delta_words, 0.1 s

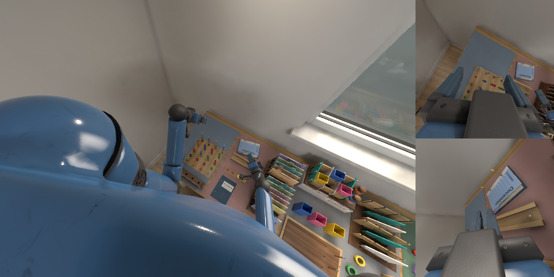R 270 812 355, -1 42 91, 55 76 -35, 14. L -65 612 494, 24 82 51, 95 -9 -31, 94. Base. Camera 1695, 0 86 52, 100 0 0

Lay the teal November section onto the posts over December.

R right 5 up 31 near 27 tipnear 6 ccw 16 tipright 15 L right 0 B500500500
